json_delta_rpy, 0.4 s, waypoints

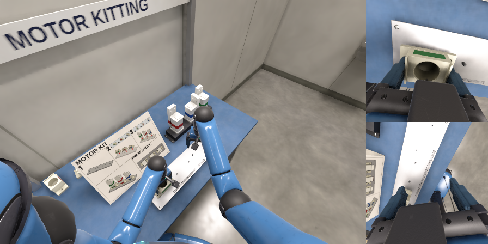R 532 16 227, 0 0 -100, 0 -100 0, 94. L 374 171 69, 0 -1 -100, 84 -54 0, 82. Base. Camera 106 14 916, 63 12 -77, 19 -98 0

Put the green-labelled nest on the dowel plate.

{"right": {"position": {"x": -0.2, "y": 0.1, "z": 0.1}}, "left": {"position": {"x": 0.4, "y": 0.1, "z": -9.5}, "grip": 0.62}, "base": {"forward": 0.1, "left": 0.0, "turn_left": 0.0}}
